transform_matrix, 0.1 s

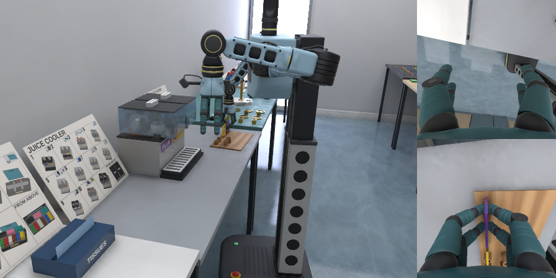R 212 -511 48, 0 0 -100, -96 27 0, 0, tips 19 -7 130, 19 7 131, -19 7 130, -19 -7 130. L 235 527 378, 0 0 -100, 0 -100 0, 112, tips 19 66 131, 19 -66 131, -19 -66 131, -19 66 131. Base. Camera 168 1524 677, 7 -94 -33, -100 -8 2
right matrix: -0.271 -0.963 0.003 0.212 -0.963 0.271 -0.001 -0.511 0.000 -0.003 -1.000 0.048; gripper: 0.000; thumb: 0.019 -0.007 0.130; index: 0.019 0.007 0.131; middle: -0.019 0.007 0.130; ring: -0.019 -0.007 0.130
left matrix: 1.000 0.000 -0.002 0.235 0.000 -1.000 0.000 0.527 -0.002 0.000 -1.000 0.378; gripper: 0.112; thumb: 0.019 0.066 0.131; index: 0.019 -0.066 0.131; middle: -0.019 -0.066 0.131; ring: -0.019 0.066 0.131
base: 0.000 0.000 0.000

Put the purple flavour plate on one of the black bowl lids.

right matrix: -0.271 -0.963 0.003 0.212 -0.963 0.271 -0.001 -0.511 0.000 -0.003 -1.000 0.063; thumb: 0.019 0.011 0.120; index: 0.019 -0.023 0.111; middle: -0.019 -0.021 0.112; ring: -0.019 0.021 0.112
left matrix: 1.000 0.000 -0.001 0.235 0.000 -1.000 -0.001 0.527 -0.001 0.001 -1.000 0.378
